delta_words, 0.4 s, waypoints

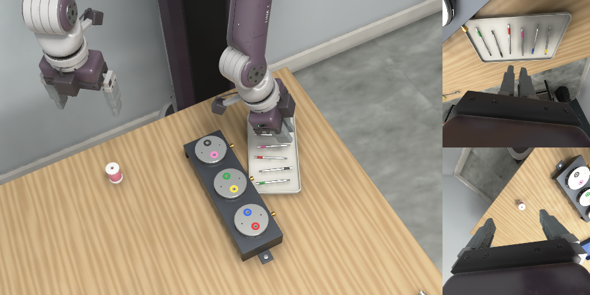R -271 771 593, 1 100 0, 98 -1 -18, 94. L 93 900 605, 37 93 1, 21 -9 97, 14. Camera 983, -3 84 54, 100 4 0

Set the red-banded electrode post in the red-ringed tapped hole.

R up 1 tipaway 0 L left 28 down 45 near 7 tipnear 5 ccw 8 tipright 3
